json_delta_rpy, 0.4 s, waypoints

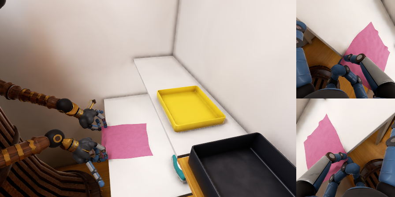R 380 -86 818, 66 -7 -74, -74 7 -67, 0, tips 0 -7 177, 153 0 150, 0 12 180, 26 0 114. L 414 145 818, 66 -7 -75, 74 -7 67, 0, tips 0 6 176, 139 0 161, 0 -13 180, 26 0 113. Camera 395 -660 1615, 30 75 -59, 94 -35 3

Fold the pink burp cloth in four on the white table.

{"right": {"position": {"x": 3.8, "y": 0.1, "z": 28.4}, "rotation": {"roll": 0.2, "pitch": 1.4, "yaw": -0.1}, "thumb": {"thumb_x": 0.0, "thumb_y": 3.6, "thumb_z": -2.1}, "index": {"index_x": -0.1, "index_y": 0.0, "index_z": 0.2}, "middle": {"middle_x": -0.1, "middle_y": -2.6, "middle_z": -1.2}, "ring": {"ring_x": -0.1, "ring_y": 0.0, "ring_z": 0.0}}, "left": {"position": {"x": 4.8, "y": -0.9, "z": 28.6}, "rotation": {"roll": -0.1, "pitch": 1.3, "yaw": 0.0}, "thumb": {"thumb_x": 0.0, "thumb_y": -2.2, "thumb_z": -0.9}, "index": {"index_x": 0.5, "index_y": 0.0, "index_z": -0.8}, "middle": {"middle_x": 0.0, "middle_y": 2.9, "middle_z": -1.4}, "ring": {"ring_x": -0.5, "ring_y": 0.0, "ring_z": 0.0}}}
